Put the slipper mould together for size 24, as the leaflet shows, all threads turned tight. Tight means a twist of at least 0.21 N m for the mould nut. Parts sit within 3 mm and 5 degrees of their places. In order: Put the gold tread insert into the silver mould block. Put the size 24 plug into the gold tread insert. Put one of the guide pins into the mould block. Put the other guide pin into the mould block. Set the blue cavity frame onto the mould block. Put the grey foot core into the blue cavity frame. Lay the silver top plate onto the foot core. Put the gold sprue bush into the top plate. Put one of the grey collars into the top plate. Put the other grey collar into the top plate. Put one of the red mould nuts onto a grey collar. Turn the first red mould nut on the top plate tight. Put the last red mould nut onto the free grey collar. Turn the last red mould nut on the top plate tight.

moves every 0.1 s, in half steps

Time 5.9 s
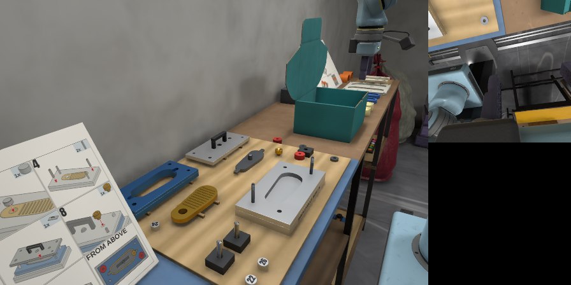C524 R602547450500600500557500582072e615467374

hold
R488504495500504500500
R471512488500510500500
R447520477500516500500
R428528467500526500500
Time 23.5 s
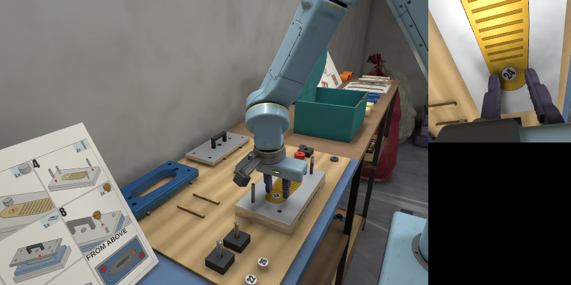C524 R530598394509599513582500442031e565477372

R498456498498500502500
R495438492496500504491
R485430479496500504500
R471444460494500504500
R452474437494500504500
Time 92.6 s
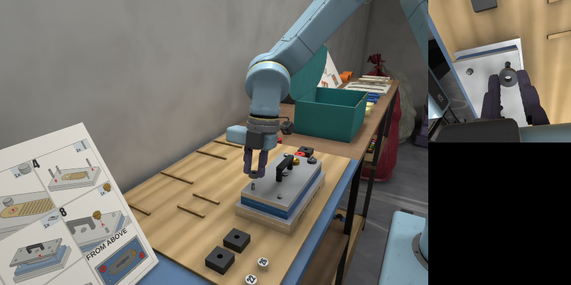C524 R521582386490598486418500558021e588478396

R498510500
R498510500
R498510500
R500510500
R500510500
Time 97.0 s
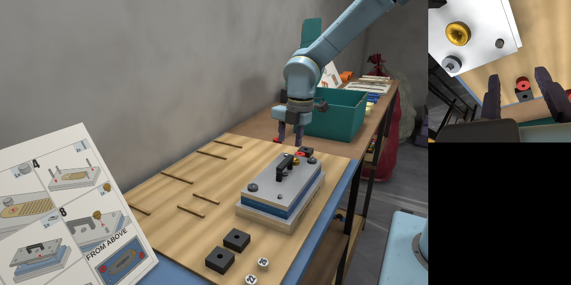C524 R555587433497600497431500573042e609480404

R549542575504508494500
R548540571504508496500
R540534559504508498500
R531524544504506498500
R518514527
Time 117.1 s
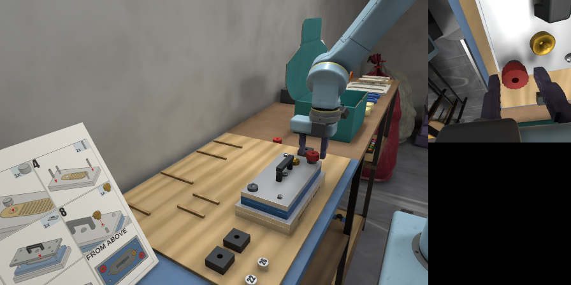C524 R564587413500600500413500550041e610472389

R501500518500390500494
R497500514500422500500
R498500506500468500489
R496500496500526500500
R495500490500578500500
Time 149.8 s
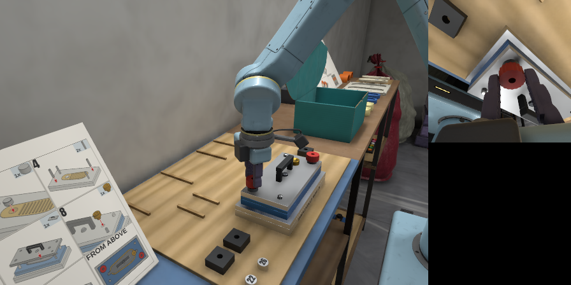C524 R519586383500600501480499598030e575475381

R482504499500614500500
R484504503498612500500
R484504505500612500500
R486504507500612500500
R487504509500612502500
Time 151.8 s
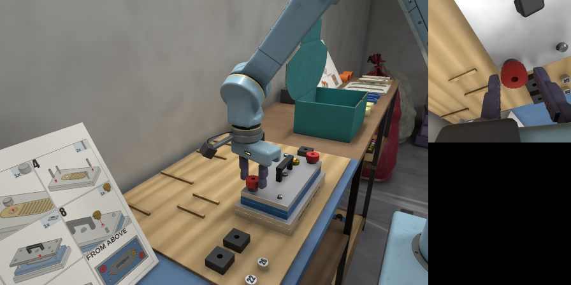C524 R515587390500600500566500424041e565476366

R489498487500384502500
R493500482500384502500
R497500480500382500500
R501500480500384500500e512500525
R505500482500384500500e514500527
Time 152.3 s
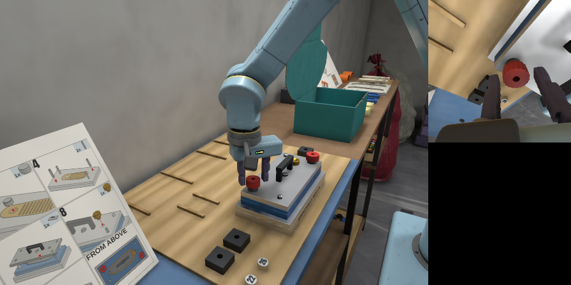C524 R514586385500600500594500534041e568476371

R509500485500384500500
R513500485500382500500
R517500489500384500500
R518500493500384500500
R518500497500384500500
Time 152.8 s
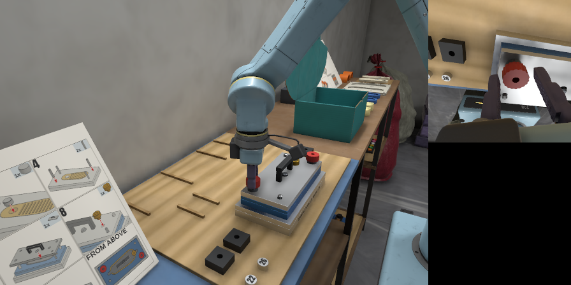C524 R517586382500600500523500597041e573475377

R520500501500384500500
R520500505500386500500e522504535
R516500507500390500500
R513502511500390500500
R511502515500390500500
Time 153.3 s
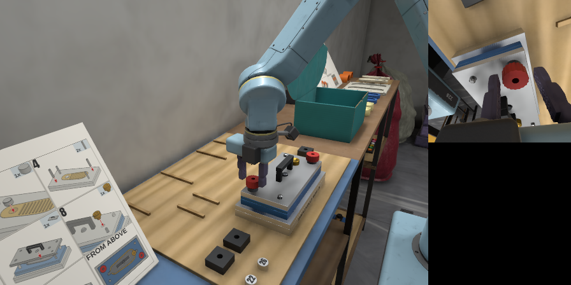C524 R522586384500600500420500560041e578476386

R509500517498392500500
R505500518498392500500
R501500518500394500500
R497500518500394500500
R493500516500396500500e513528551
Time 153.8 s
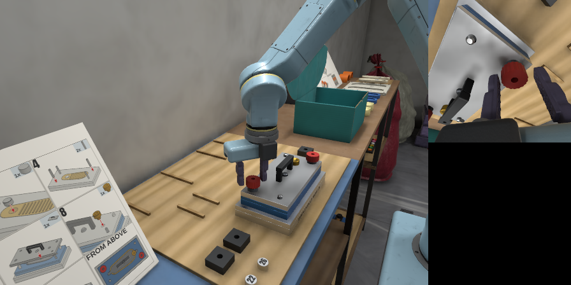C524 R522586389500600500407500464041e582480397

R489500513498394500500e510536559
R487500509498408500494e503532548
R492500503500448500500e498516524
R498502496500498500485e495494490
R505502490500554500500e486466441
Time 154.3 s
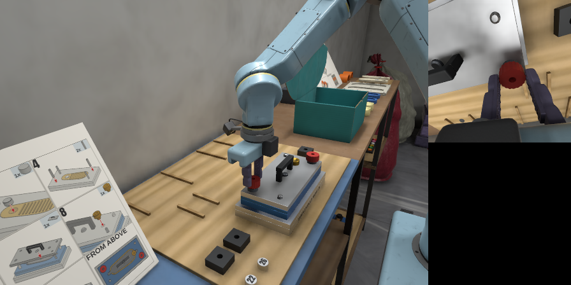C524 R521586390500600500435500424031e583485405

R507500488500594500500e483458425
R505500484502608500500e486468439
R503500484500612500491e487478451
R499500484500614500500e487482455
R497500484500614500500
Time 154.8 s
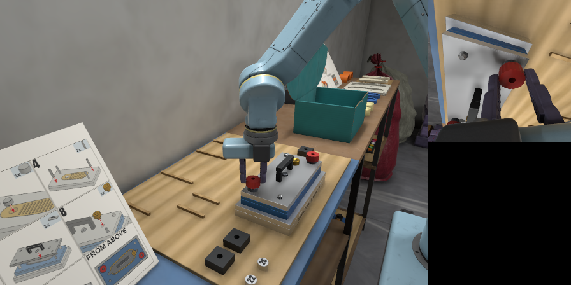C524 R522587386500600500402500520030e580477389

R493500484500612500500
R491500485500612500500
R487500487500612500500
R485500491500612500500
R484500493500614500500
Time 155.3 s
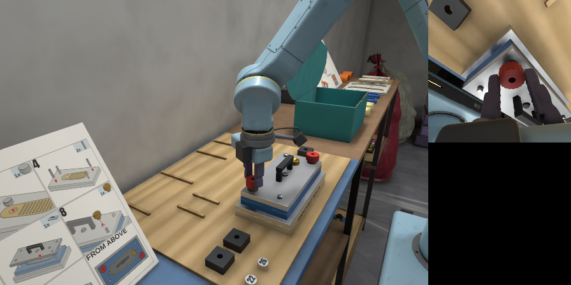C524 R520587383500600500468500595030e575475379

R482498497500616500500
R482498501500618500500
R482498503502618500500
R484498507502618500500
R485498509500618500500
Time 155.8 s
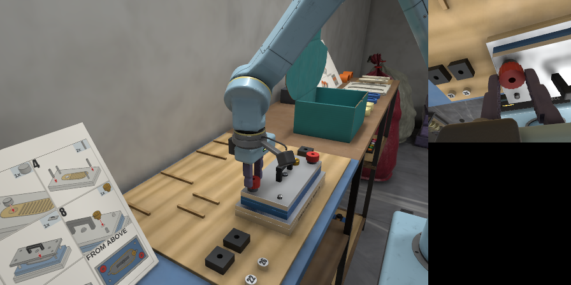C524 R516587384500600500561500579030e570475372

R489498513500618500500
R491498513502618500500
R495498516502618500500
R499498516500618500500e491502485
R503498516500618500500
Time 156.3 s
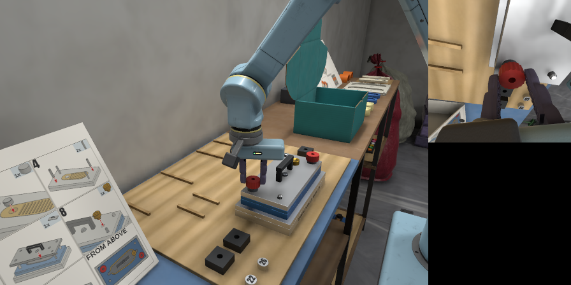C524 R515587388500600500598500482030e566475366

R505498514500616498500
R509498513500616498500
R511498509500614500500
R510498507500582500500
R504498502500536500500
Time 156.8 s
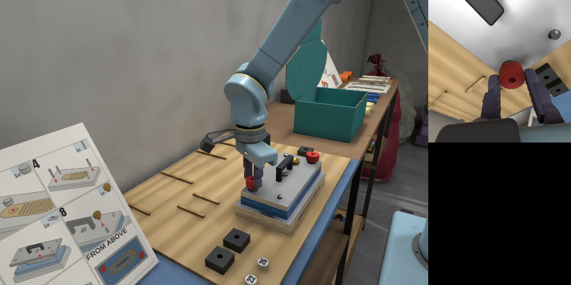C524 R517587391500600500536500407030e564475361

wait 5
R500496500
hold
hold
R490496499500452500511
R482496497500402500500
R484498493500384500500
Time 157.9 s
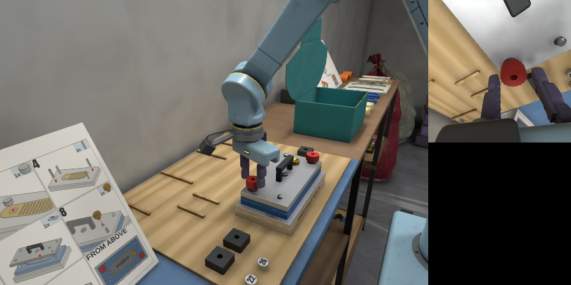C524 R515586390500600500566501425041e564475363

R491500485500382500500
R495500482500382500500
R497500482500384500500
R501502480500384500500
R505500480500382500500e514498525
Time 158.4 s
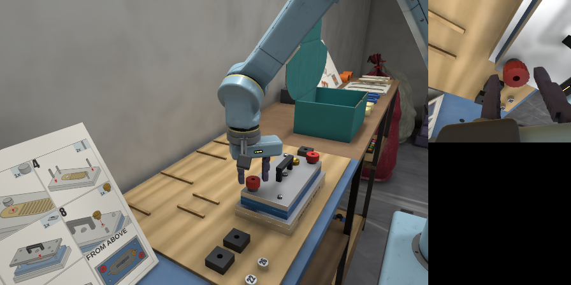C524 R513586386500600500599500513041e567475368

R509500483500382500500e518498527
R513500487500382500500
R517500489500384500500
R518500493500384500500
R520500497500384500500
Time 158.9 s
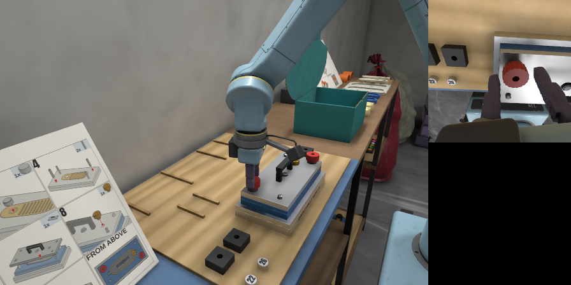C524 R516586382500600500533500595041e572475374

R520502501500384500500
R518502505500386500500
R515500509500388500500
R513500511500390500500
R513500515500388500500e521508541
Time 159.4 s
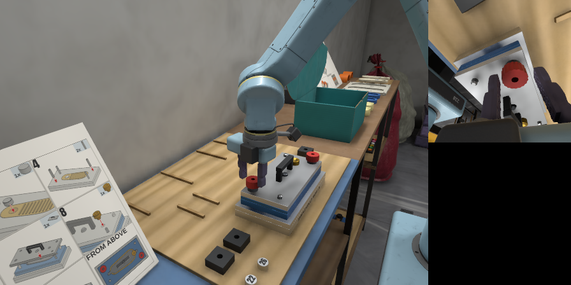C524 R522586384500600500425500566041e577475382

R509500519498388500500
R505500520498388500500
R499500518500390500500
R497500516500392500500
R493500516500394500500
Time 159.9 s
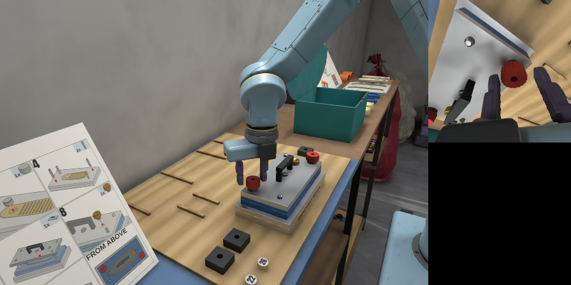C524 R522586388500600500405500469041e582479393

R487502513500394500500
R486502507498410500494e505530550
R492500501498450500500e504520534
R498500498500502500488e497496492
R505500490502560500500e489476455
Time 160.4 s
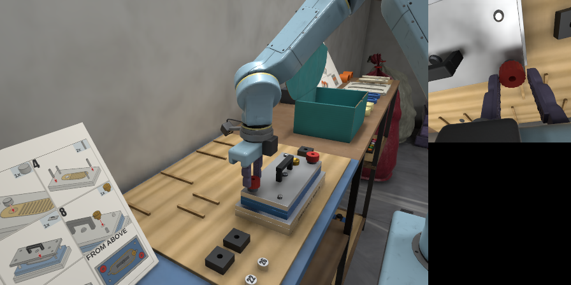C524 R520586390500600500437500422031e582483401

R507500486500598500500e489472447
R507500484500612500500
R503500482500612500500
R499500482500614500492
R495500482500614500500
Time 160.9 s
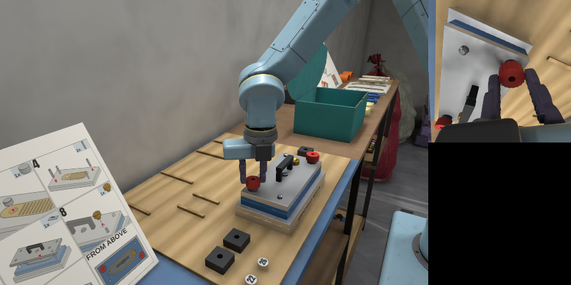C524 R522586387500600500400500509030e579477388

R493500484500614502500
R489500485500612502500
R487500487500614500500
R485500489500614500500
R482500493500616500500
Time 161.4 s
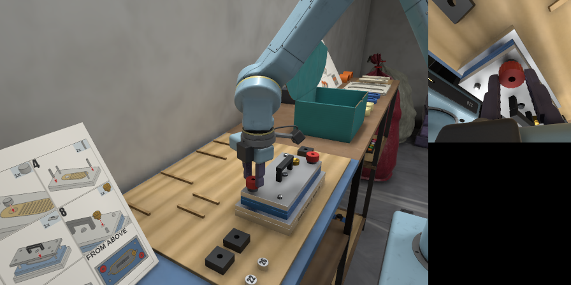C524 R520587384501600500458500591030e574475378

R480500497500618502500
R480500501502618502500
R482498503502618500500
R482498507500618500500
R483498511500620500500
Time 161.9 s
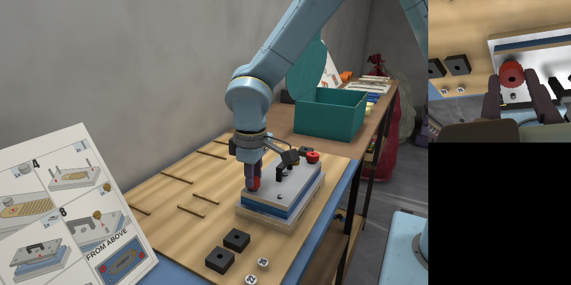C524 R516587384500600500561500579030e569475371

R487498513502620500500
R491498515502620500500
R495498516500620500500e489502485
R497498516500618500500
R501498516500616500500
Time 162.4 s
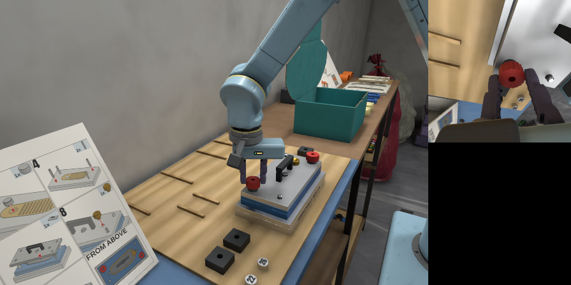C524 R515587388500600500598500481030e566475366

R505498514500618498500
R509498513500618498500
R511498511500614500500
R508498507500576500500
R504498502500532500500
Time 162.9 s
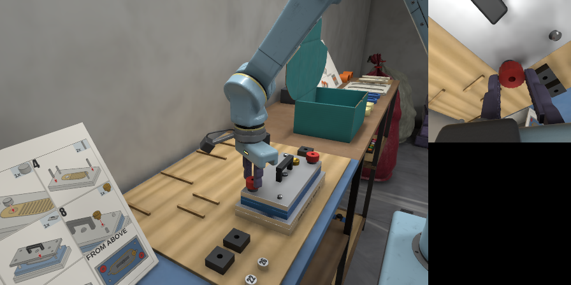C524 R517587390500600500538500408030e563475360

hold
hold
R492498499500450500511
R484498497500402500500
R482500493500384500500
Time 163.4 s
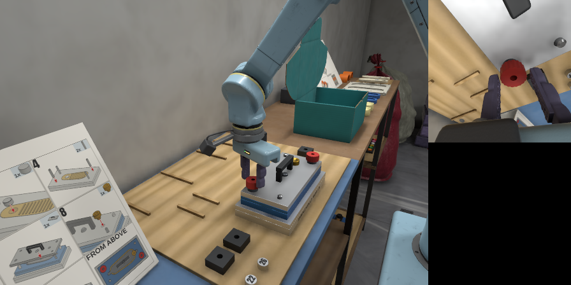C524 R515586390500600500566500425041e564475362

R489500487500386500500
R493500482500384500500
R497500480500386500500
R501500480500384500500
R505500482500386500500e516498525
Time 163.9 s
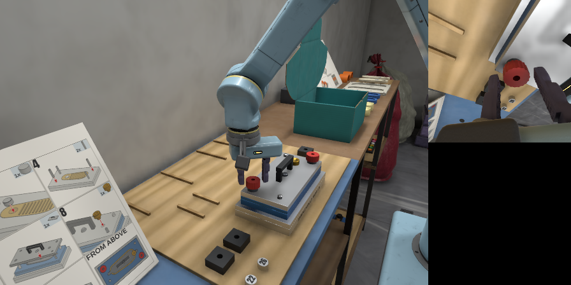C524 R513587386500600500599500511041e566475367

R509500485500384500500
R513500487500384500500
R515500489500386502500
R519502491500386500500
R518502495500386500500
